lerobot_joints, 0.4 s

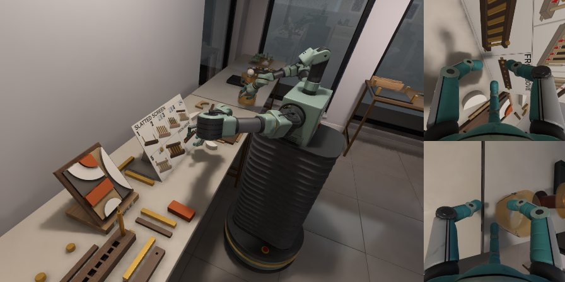R joints 108 70 -123 123 -159 80 -35, 518 -422 114, 59 -26 -76, -24 -96 14, 53, tips 0 -34 147, 29 17 146, -30 17 147. L joints 106 61 -120 140 73 -91 -40, 459 297 114, 57 11 -82, 73 39 56, 47, tips 0 31 146, 27 -16 146, -27 -16 146. Torso joints 323. Base. Camera -120 1146 827, 40 -72 -57, -83 -54 11
{"right_j1.pos": 107.9, "right_j2.pos": 70.1, "right_j3.pos": -122.6, "right_j4.pos": 123.0, "right_j5.pos": -158.8, "right_j6.pos": 80.2, "right_j7.pos": -35.3, "right_grip.pos": 37, "right_thumb_x.pos": 0.0, "right_thumb_y.pos": -34.5, "right_thumb_z.pos": 146.8, "right_index_x.pos": 29.4, "right_index_y.pos": 17.1, "right_index_z.pos": 146.4, "right_middle_x.pos": -29.8, "right_middle_y.pos": 17.2, "right_middle_z.pos": 146.7, "left_j1.pos": 106.3, "left_j2.pos": 61.1, "left_j3.pos": -119.9, "left_j4.pos": 139.8, "left_j5.pos": 73.4, "left_j6.pos": -91.1, "left_j7.pos": -40.4, "left_grip.pos": 33, "left_thumb_x.pos": 0.0, "left_thumb_y.pos": 31.4, "left_thumb_z.pos": 146.4, "left_index_x.pos": 26.8, "left_index_y.pos": -16.4, "left_index_z.pos": 146.1, "left_middle_x.pos": -27.0, "left_middle_y.pos": -15.9, "left_middle_z.pos": 146.3, "t1.pos": 322.9, "forward.pos": 0.0, "left.pos": 0.0, "turn_left.pos": 0.0}

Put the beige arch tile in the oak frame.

{"right_j1.pos": 107.8, "right_j2.pos": 70.1, "right_j3.pos": -122.6, "right_j4.pos": 122.8, "right_j5.pos": -158.7, "right_j6.pos": 80.1, "right_j7.pos": -35.3, "right_grip.pos": 37, "right_thumb_x.pos": 0.0, "right_thumb_y.pos": -34.2, "right_thumb_z.pos": 146.8, "right_index_x.pos": 29.6, "right_index_y.pos": 17.3, "right_index_z.pos": 146.5, "right_middle_x.pos": -29.9, "right_middle_y.pos": 17.3, "right_middle_z.pos": 146.6, "left_j1.pos": 106.3, "left_j2.pos": 61.0, "left_j3.pos": -119.9, "left_j4.pos": 139.7, "left_j5.pos": 73.4, "left_j6.pos": -91.1, "left_j7.pos": -40.3, "left_grip.pos": 33, "left_thumb_x.pos": 0.0, "left_thumb_y.pos": 30.9, "left_thumb_z.pos": 146.3, "left_index_x.pos": 26.8, "left_index_y.pos": -16.3, "left_index_z.pos": 146.2, "left_middle_x.pos": -26.5, "left_middle_y.pos": -15.6, "left_middle_z.pos": 145.9, "t1.pos": 322.9, "forward.pos": 1.2, "left.pos": -17.2, "turn_left.pos": 5.4}
